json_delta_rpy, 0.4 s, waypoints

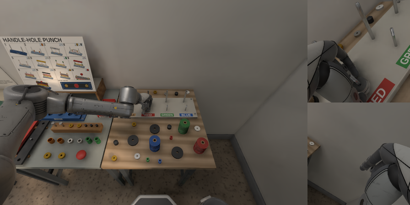R 435 -517 452, 0 0 -100, 100 0 0, 71, tips 9 -10 133, 17 108 136, 6 47 80, -11 44 72. L 633 33 30, -5 -11 -99, -91 42 0, 20, tips 16 -26 123, 17 -76 124, 7 -47 74, -11 -44 66. Base. Head 0 48. Camera 133 -2 650, 67 0 -74, 0 -100 0

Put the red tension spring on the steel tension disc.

{"right": {"position": {"x": -0.1, "y": 0.1, "z": 0.1}, "rotation": {"roll": -0.1, "pitch": 0.0, "yaw": 0.0}, "thumb": {"thumb_x": 0.0, "thumb_y": 0.2, "thumb_z": 0.1}, "index": {"index_x": 0.3, "index_y": 4.6, "index_z": -1.3}, "middle": {"middle_x": 0.3, "middle_y": -0.6, "middle_z": 0.7}, "ring": {"ring_x": 0.0, "ring_y": 0.0, "ring_z": -0.1}}, "left": {"position": {"x": -2.2, "y": -1.7, "z": 35.5}, "grip": 0.14, "thumb": {"thumb_x": 0.0, "thumb_y": -3.0, "thumb_z": -1.0}, "index": {"index_x": -0.1, "index_y": 3.2, "index_z": -1.0}, "middle": {"middle_x": 0.0, "middle_y": 0.1, "middle_z": 6.1}, "ring": {"ring_x": 0.0, "ring_y": 0.6, "ring_z": 4.0}}}
